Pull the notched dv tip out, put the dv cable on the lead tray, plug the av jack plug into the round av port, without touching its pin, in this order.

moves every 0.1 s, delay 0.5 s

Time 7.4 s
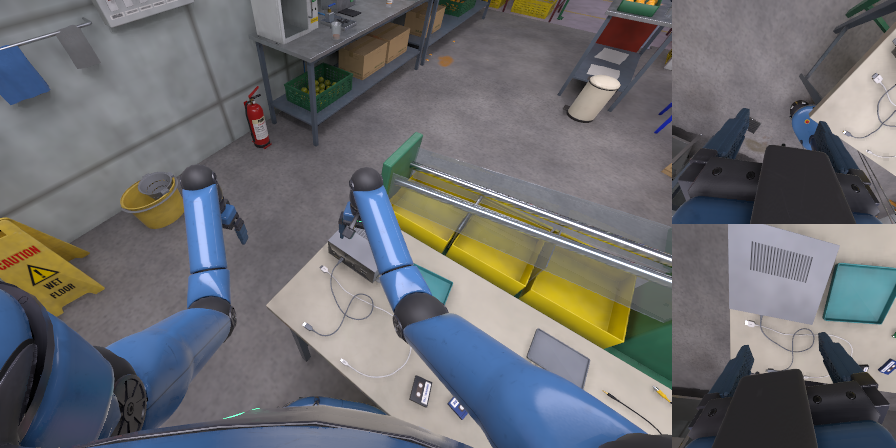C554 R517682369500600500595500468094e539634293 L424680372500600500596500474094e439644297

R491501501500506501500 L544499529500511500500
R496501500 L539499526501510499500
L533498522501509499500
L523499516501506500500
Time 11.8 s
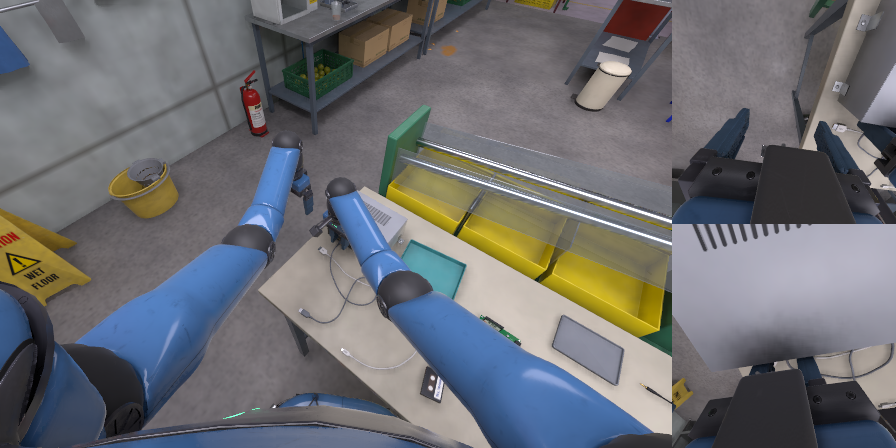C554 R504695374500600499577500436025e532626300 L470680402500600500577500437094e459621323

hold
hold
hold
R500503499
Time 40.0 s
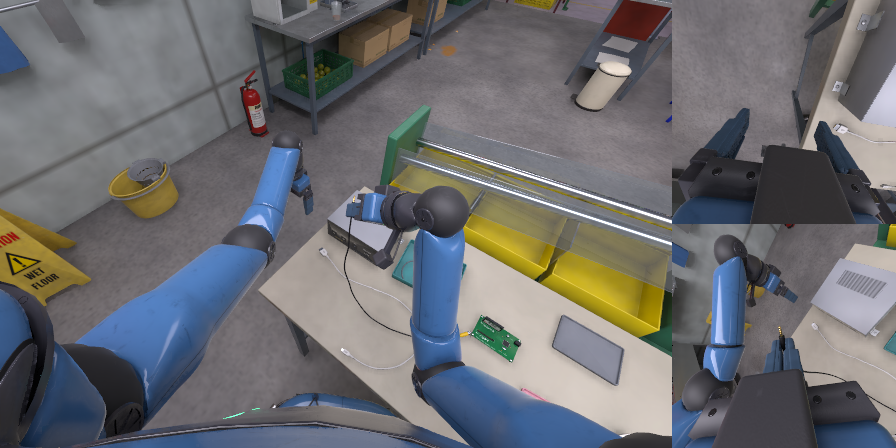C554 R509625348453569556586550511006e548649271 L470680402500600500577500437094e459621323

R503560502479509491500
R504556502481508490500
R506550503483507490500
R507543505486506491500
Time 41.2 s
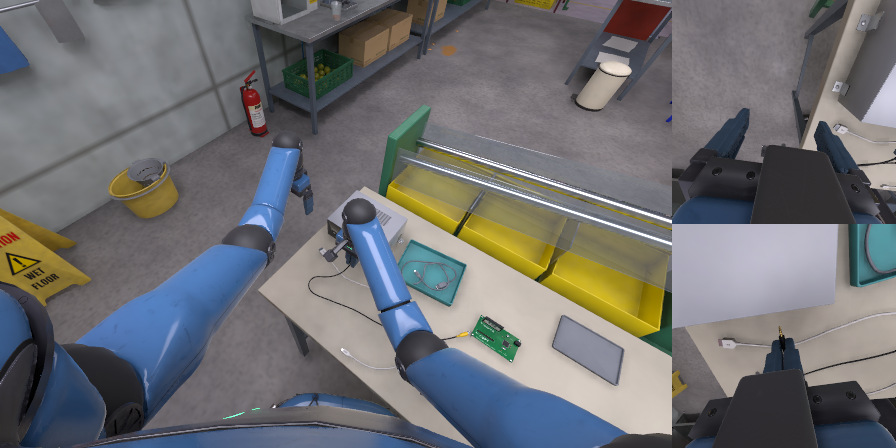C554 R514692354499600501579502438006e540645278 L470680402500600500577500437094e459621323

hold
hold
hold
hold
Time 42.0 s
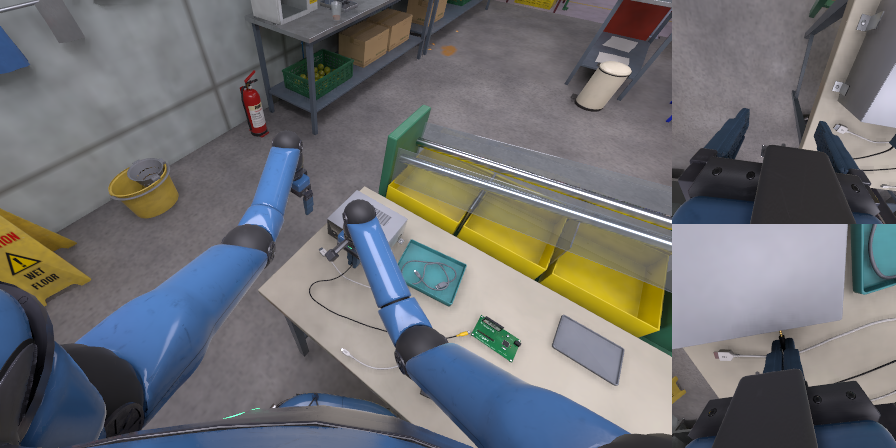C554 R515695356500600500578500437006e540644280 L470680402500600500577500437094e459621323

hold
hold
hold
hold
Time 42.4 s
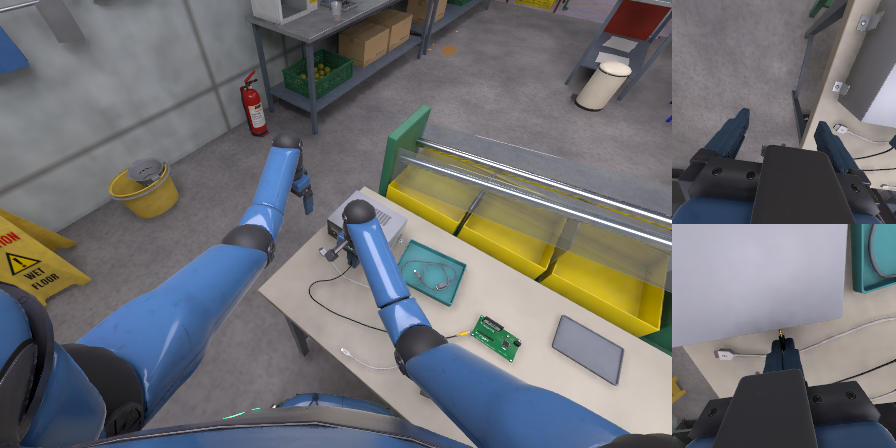C554 R515695355500600500578500437006e540644280 L470680402500600500577500437094e459621323

hold
hold
hold
hold
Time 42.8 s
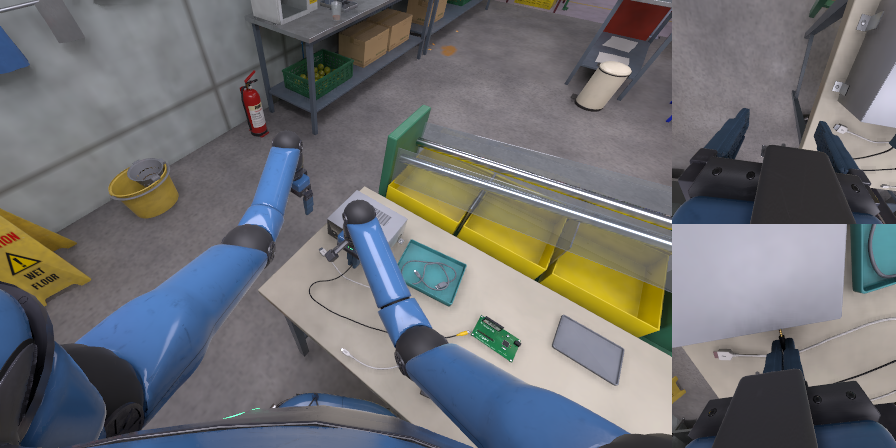C554 R515695355500600500578500437006e540644280 L470680402500600500577500437094e459621323

hold
hold
hold
hold
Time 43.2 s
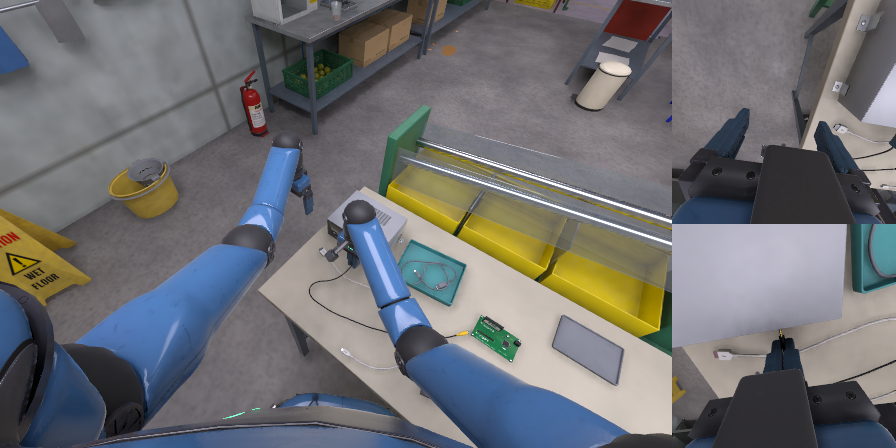C554 R515695355500600500578500437006e540644280 L470680402500600500577500437094e459621323

hold
hold
hold
hold
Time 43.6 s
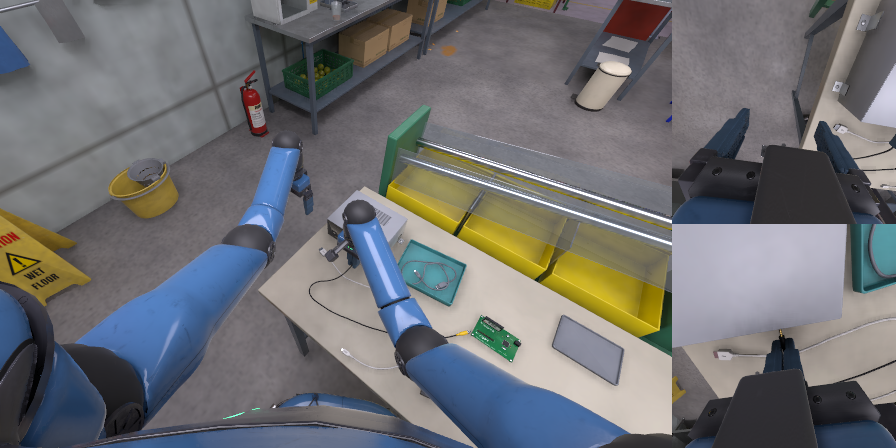C554 R515695355500600500578500437006e540644280 L470680402500600500577500437094e459621323

hold
hold
hold
hold
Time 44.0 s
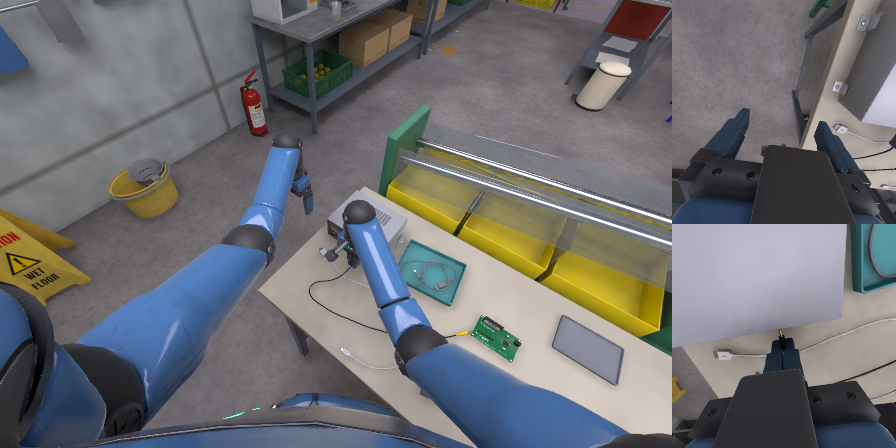C554 R515695355500600500578500437006e540644280 L470680402500600500577500437094e459621323

hold
R498500502
R496500504
R493500507
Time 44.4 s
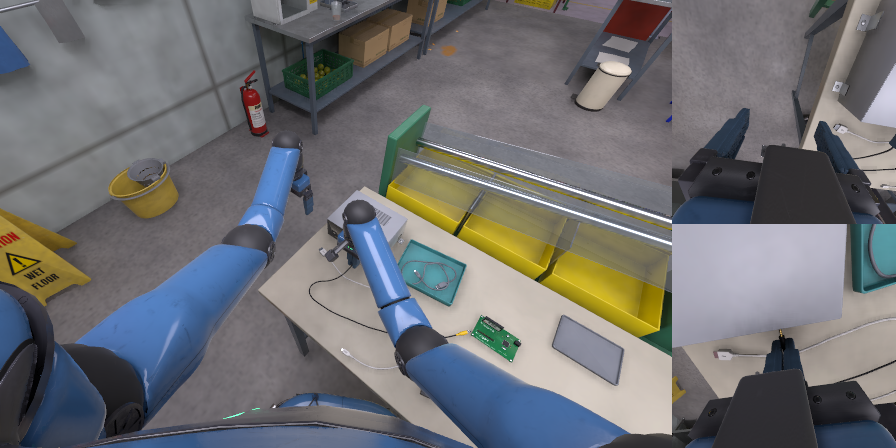C554 R515695355500600500578500437006e540644280 L470680402500600500577500437094e459621323

R491500510
R491500512
R492500512
R495500510
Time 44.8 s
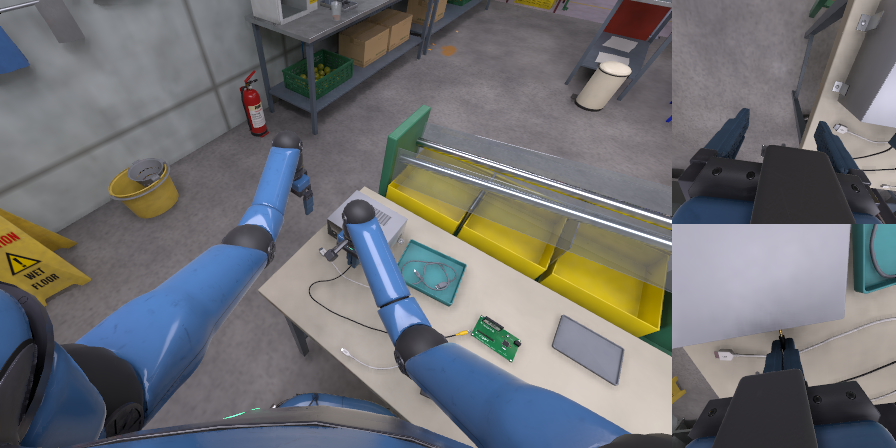C554 R514695356500600500578500437006e540643280 L470680402500600500577500437094e459621323

R498500507
R500500504
R501499502501501500500
R501499501
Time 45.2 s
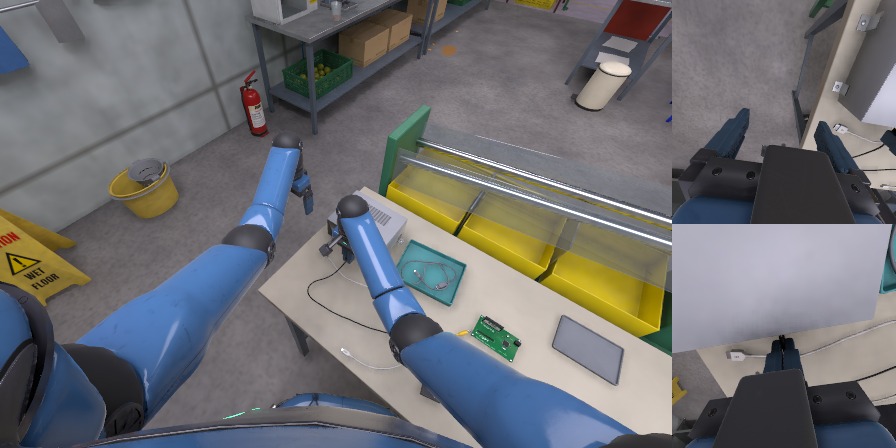C554 R511695360500600500578500437006e538640285 L470680402500600500577500437094e459621323

hold
hold
R501500500
R501500501
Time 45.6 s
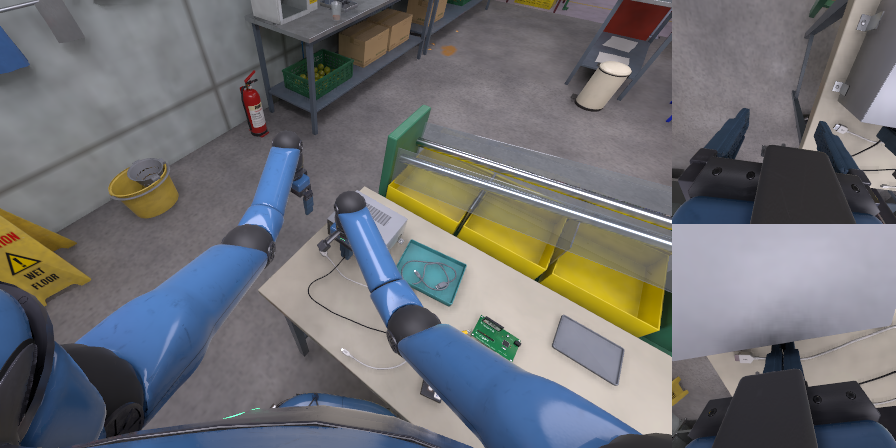C554 R510696363500600500577500437006e537638288 L470680402500600500577500437094e459621323

R502499502
R503499504
R504499504
hold
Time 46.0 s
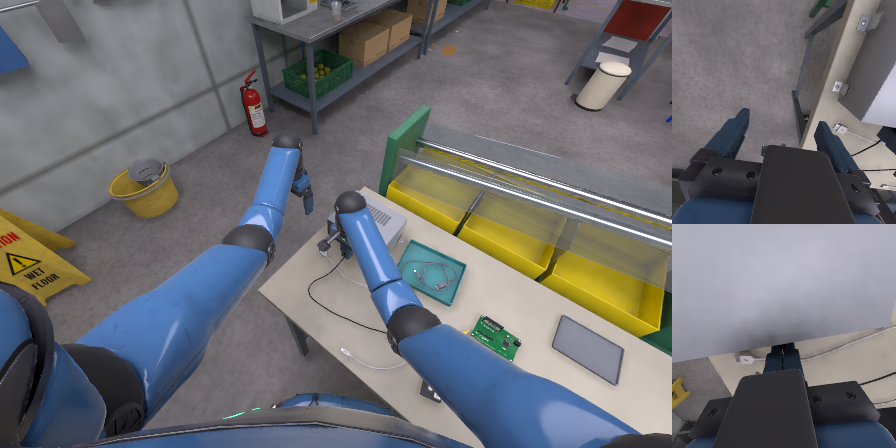C554 R510695364500600501577500436006e537638288 L470680402500600500577500437094e459621323

R502499502500500500500
hold
hold
hold
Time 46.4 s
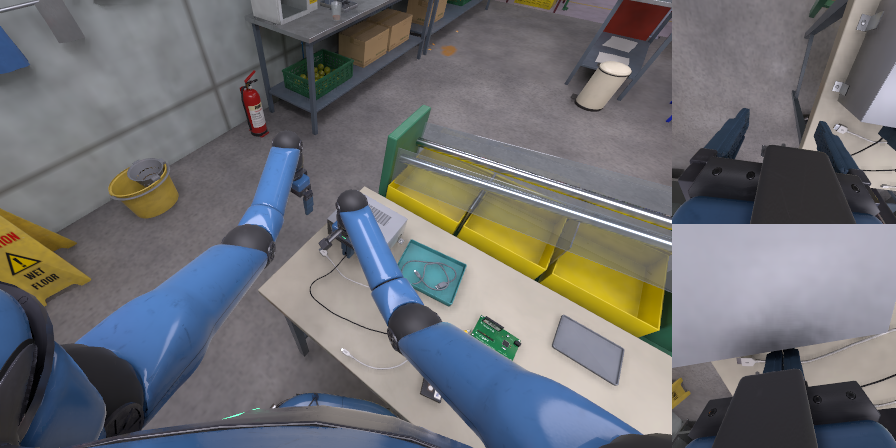C554 R511696365500600500577500436006e537637289 L470680402500600500577500437094e459621323

R502499502
R503499504
R505499506
R506499507
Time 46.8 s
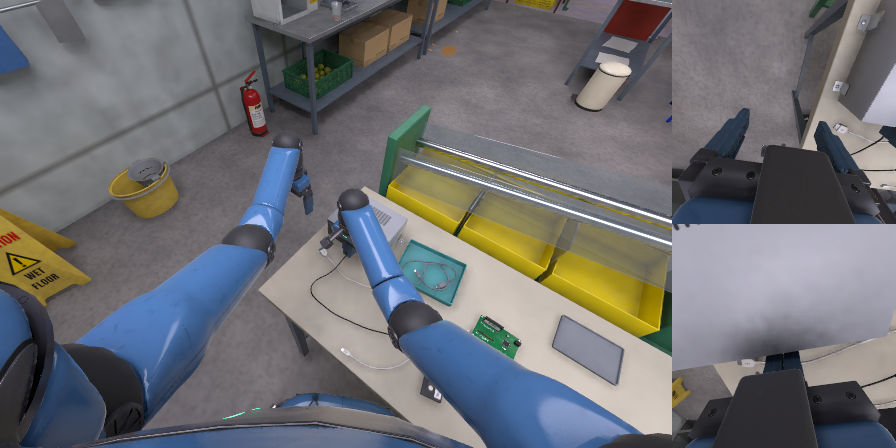C554 R511696365499600500577500436006e537637289 L470680402500600500577500437094e459621323

R507499507
R507499508
hold
hold
R503499503
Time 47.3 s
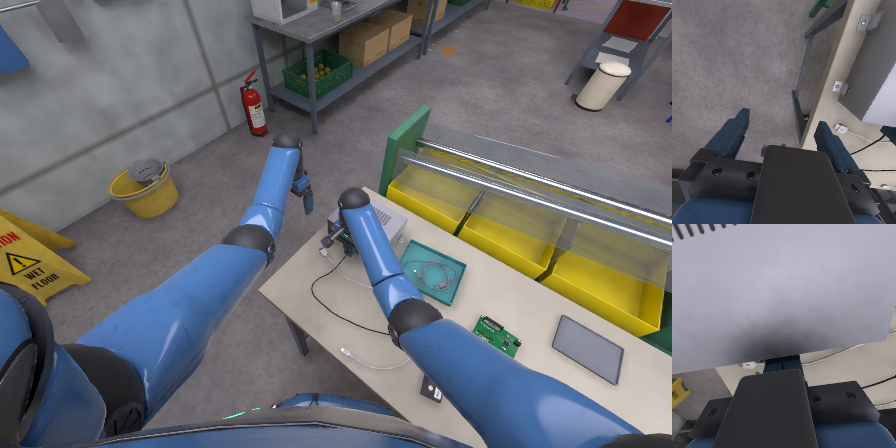C554 R512695366499600500577500436006e537636290 L470680402500600500577500437094e459621323

R501499501
R500499500
R499499498
hold
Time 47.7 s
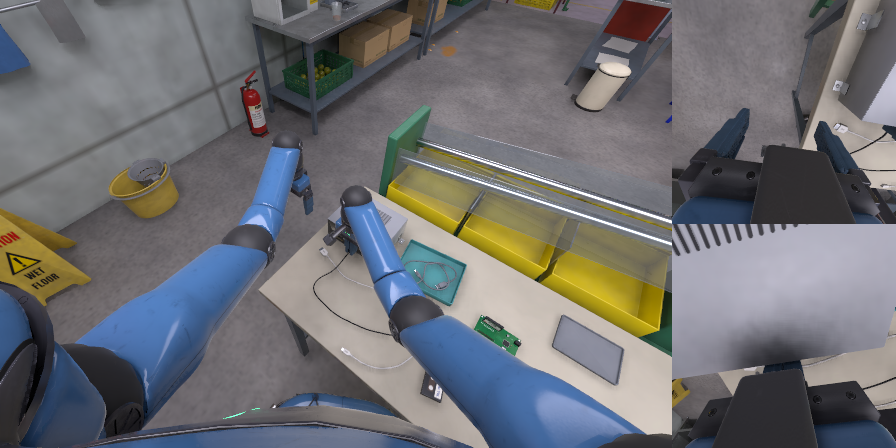C554 R513695367499600499577500437006e538635292 L470680402500600500577500437094e459621323

hold
hold
R500499499500500500531
hold
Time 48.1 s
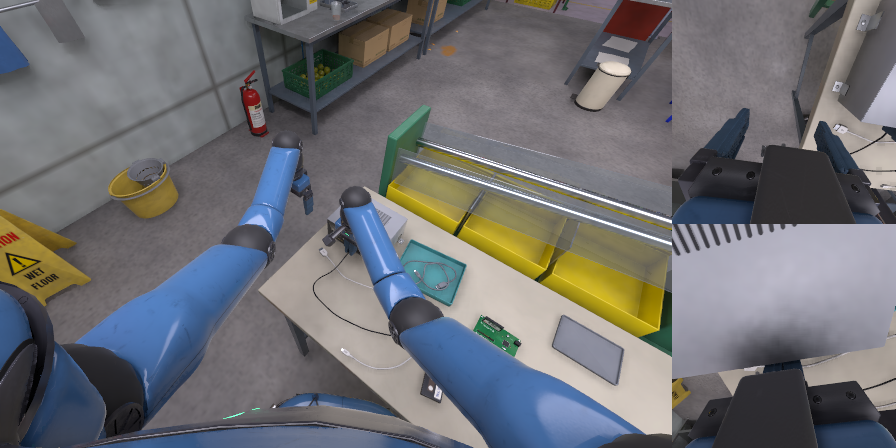C554 R513695367499600500577500436006e538636291 L470680402500600500577500437094e459621323

hold
hold
hold
hold
hold
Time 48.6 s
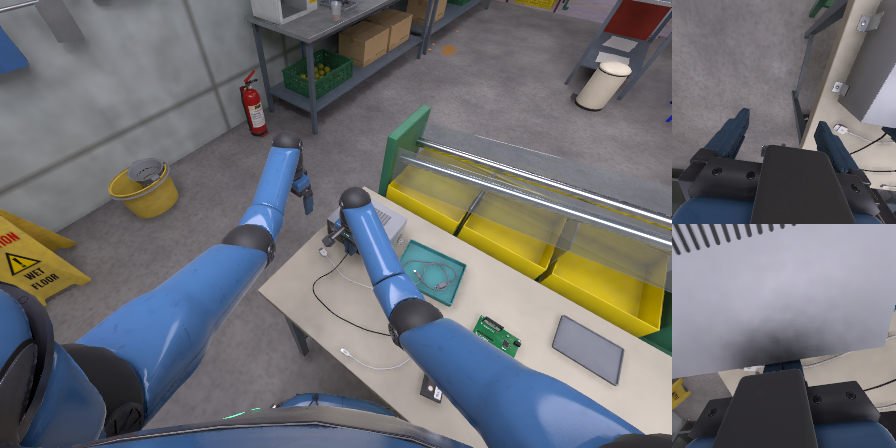C554 R513696367500600501577501436006e537636290 L470680402500600500577500437094e459621323

hold
hold
R501500500
R501499501
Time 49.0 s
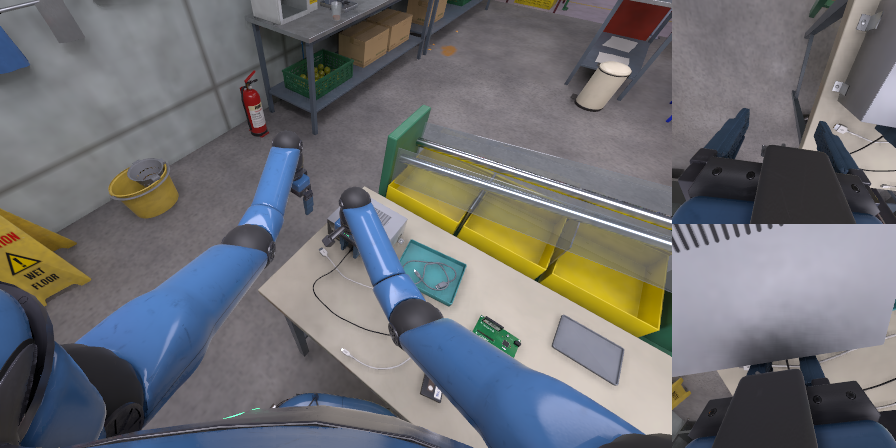C554 R513695367500600500577501436037e537636290 L470680402500600500577500437094e459621323

hold
R500498500
R499495498
R497489496
R495483494
R492477490
R488471485
